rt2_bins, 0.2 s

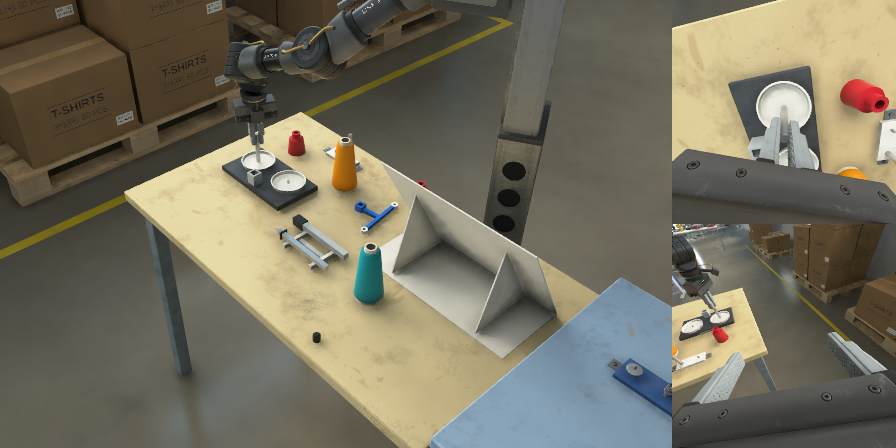R 461 -277 251, 69 58 -42, 67 -73 10, 110. L 564 235 96, 0 0 -100, -81 -58 0, 11. Camera -158 1782 1211, 23 -73 -64, -95 -31 1

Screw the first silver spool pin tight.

0 128 128 128 128 128 128 0 128 128 128 128 128 126 255
